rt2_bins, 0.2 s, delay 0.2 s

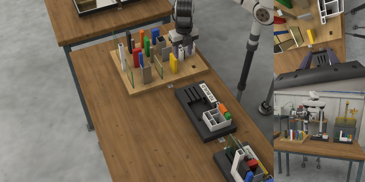R 617 -62 135, 0 0 -100, -99 12 0, 49. Base. Camera 1192 811 1071, -25 -62 -74, -89 45 -8

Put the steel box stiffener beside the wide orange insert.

0 128 90 129 128 128 128 142 128 128 128
